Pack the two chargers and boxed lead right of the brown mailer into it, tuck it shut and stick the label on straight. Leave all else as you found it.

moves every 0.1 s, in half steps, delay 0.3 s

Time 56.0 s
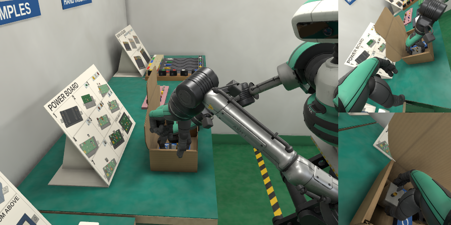C525 R501631457487599501401487509043t515515624i524573625m506573625r490543556l478542550e569610528 L500590404493599508542510410055t515488625i524418625m506418626r490459566l479461559e575583340

Rt500499500i500502500m500502500
Rt500499500i500502500m500502500
Rt500496500i500506500m500506500r500499501l500499501
Rt500496500i500507500m500507500r500499502l500499503
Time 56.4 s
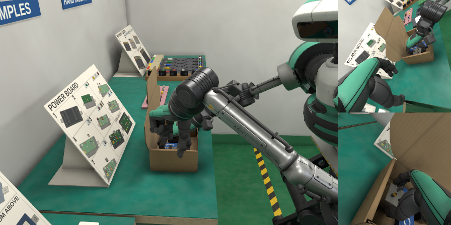C525 R501633457487599501401487509047t515512625i524575625m506575625r490543556l478542550e569611529 L500590404493599508542510410055t515488625i524418625m506418626r490459566l479461559e575583340

Rt500498500r500498506l501498506
Rr500499504l500500504
Rt500501500r500497504l500499502
Rr500498503l500500502
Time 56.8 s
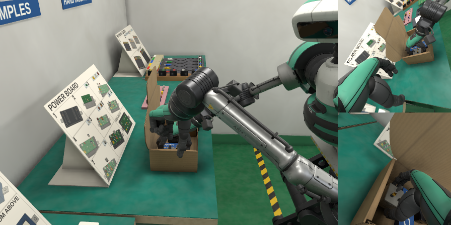C525 R501632457487599501401487509057t515509625i524581625m506582626r490542557l478541552e569611529 L500590404493599508542510410055t515488625i524418625m506418626r490459566l479461559e575583340

Rt500501500r500499503
Rr500500502
Rr500500502l500500502
Rr500501502 L500498500
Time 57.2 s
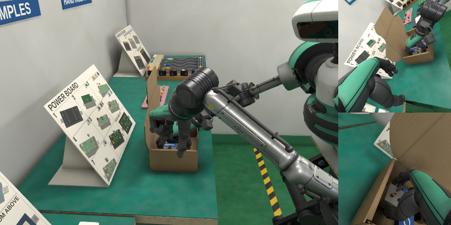C525 R501632457487599501401487509058t515510625i524583625m506583625r490539563l478540556e569611529 L500590404493599508542510410055t515488625i524418625m506418626r490459566l479461559e575583340

R501486498501500503500e519524477 L502484501e494508511
R503470499l501500501e541538451 L504468499e489510524
R504466499500500500500e551530440 L504464499e489506530
R504476499l501499501e550524437 L502474501e491506531
R503496499e544530442 L497494501e490516526
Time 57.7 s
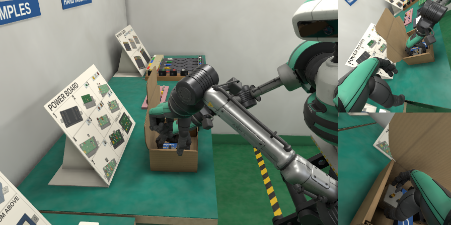C525 R500630457486599501401486509058t515510625i524583625m506583625r490540566l478540559e571613527 L500588404493599508542510410055t515488625i524418625m506418626r490459566l479461559e574584341

R498508499501500498500e526526463 Le492516516
R498506499
L500500500
hold
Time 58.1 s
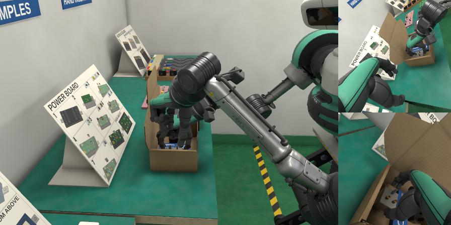C525 R501626457486599501401486509058t515510625i524583625m506583625r490540566l479539560e581619514 L500584404493599508542511410055t515488625i524418625m506418626r490459566l479461559e572586347

R502494501 L501498503500502500500t500502500i500497500m500497500
R502474501e484484514 L493496519501516509500t500503500
R503450503501498503500t500499500i500502500m500502500e468464529 L484492539502534518500
R520428516505484504500e466452558 L479490552504544523500
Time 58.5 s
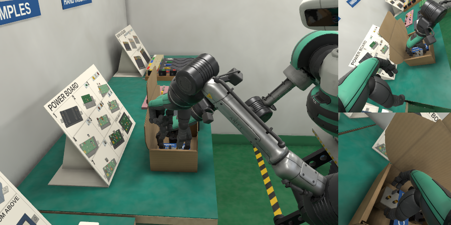C525 R500627457487599501401487509058t515510625i524583625m506583625r490540566l479539560e582620512 L500584404493599508542510410055t515488625i524418625m506418626r490459566l479461559e572587348

R540418529507470505500e481460570 L477490558508548526500
R556428539511458506500t500499500e503480573 L478490560510550525500
R560442545512450507500 L476490560513550524500
R553452549512448509500 L474494559515550523500
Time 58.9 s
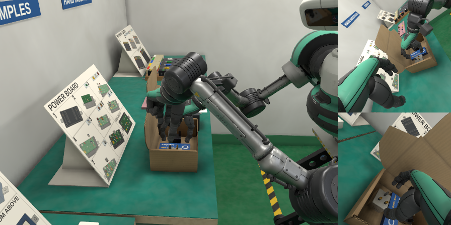C525 R503615459484599502401484501060t515509625i524584625m506585625r490540566l479539560e577614519 L496583413483598514516517403060t515491625i524416625m506415626r490459566l479461559e567587353

R541454551511446510500 L473496558518550521500
R526456552509446510500 L474498559520550520500
R513454553507446509500 L474500559524548517500
R497454554507446509500 L475504553523544513500
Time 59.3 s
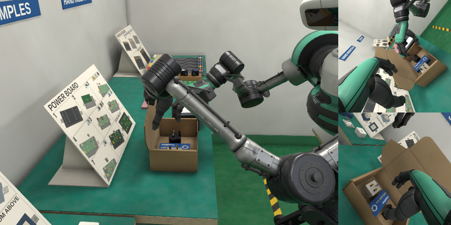C525 R514604468477597504407479470061t515509625i524585625m506585625r490540566l479539560e580611535 L491581425475592529480525405060t515491625i524416625m506415626r490459566l479461559e559587364

R487452555507446511500 L479506546519538511500
R478452556504446512500 L488504528512522507500
R474454554503446514500
R470458553501446515500
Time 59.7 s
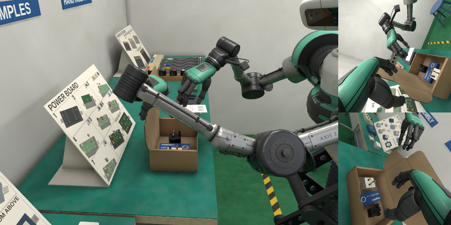C525 R516593480467594499432476431061t515509625i524585625m506585625r490540566l479539560e586607549 L485581440480581555442536427061t515491625i524416625m506415626r490459566l479461559e552582379

R466462552499448515500 L501498498
R463468548497448514500
R462476546497446514500
R460484545495446513500 L500500500
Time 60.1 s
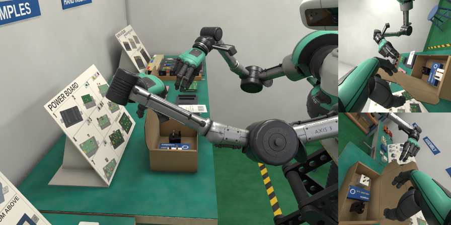C525 R510583491460591487467472410061t515509625i524585625m506585625r490540566l479539560e587601554 L484581442482579559437537432061t515491625i524416625m506415626r490459566l479461559e550579384

R459488543493448512500
R460494541493448512500
R459500538491448512500
R463504531490456509500
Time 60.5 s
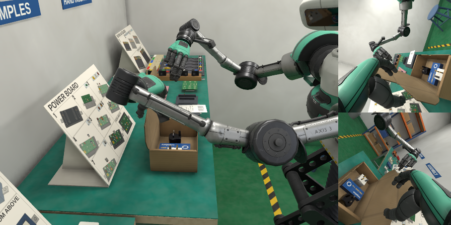C525 R501579501460586468507468406061t515509625i524585625m506585625r490540566l479539560e580596551 L484581442482579559437537431061t515491625i524416625m506415626r490459566l479461559e550579384

R470506523493466508500
R476506519495472507500
R488502510497484503500
hold
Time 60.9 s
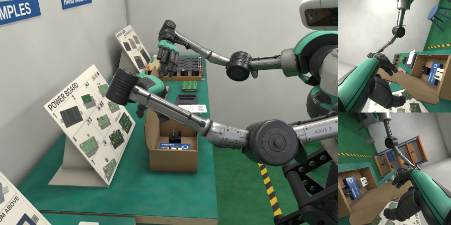C525 R493579508468580449541463417061t515509625i524585625m506585625r490540566l479539560e570583543 L484581442482579559438537431061t515491625i524416625m506415626r490459566l479461559e550579384

hold
hold
hold
R498504499 L500502500
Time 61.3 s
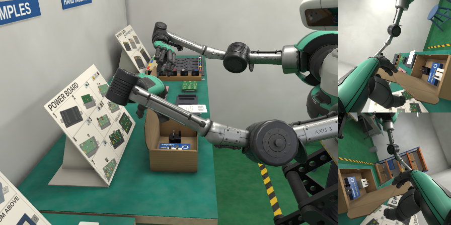C525 R490579509472578444550462422061t515509625i524585625m506585625r490540566l479539560e565573538 L484581442482579559438537431061t515491625i524416625m506415626r490459566l479461559e550579384

R494514498503500499500 L497512503
R491526495 L495524509
R488534491 L493532512
R488538491501502498500 L495536513
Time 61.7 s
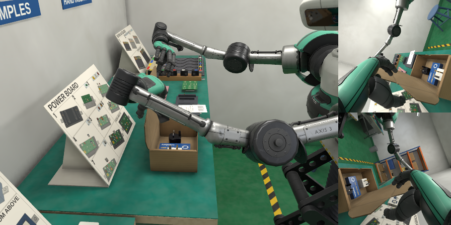C525 R490580509471578445550463422061t515509625i524585625m506585625r490540566l479539560e565573538 L484582442482579559437537431061t515491625i524416625m506415626r490459566l479461559e550579384

R493534491 L496534511
R496530492500502500500i500499500 L499528508t500499500i500501500m500501500
R502518494500514500500t500505500i500497500m500497500r500500499l500500499 L504516506502488501500t500496500i499503500m500502500l500499500
R510508495500526500500t500502500i500498500m500498500r499500500l500501500 L512506502502474501500t500499500i500501500
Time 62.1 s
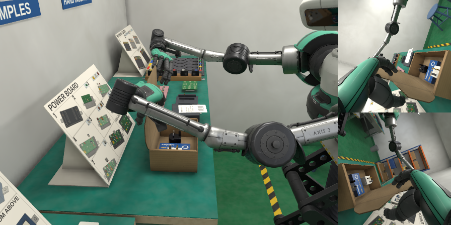C525 R488588508472579445549463421061t515509625i524585625m506585625r490540566l479539560e564573536 L483589445482579559437537432061t515491625i524416625m506415626r490459566l479461559e550581386

R516502497498534499500t500503500 L517500500503466499500t500498500i500501500
R518500496498538499500t500509499i500495500m500495499r500500499l500500499 L521500501503462499500t501492499i500505500m500505499r500500498l500500499e539558446
R519502494498538499500t500500499i500499500m500499500r501500500l500499500 L518502502503460499500t501486498i499508499m500508498r500500497l501500497
R517502493498538499500t501507499i500495500m500495499r500500499l500500499e555554537 L518502504501460498500t502480497i499511499m500510498
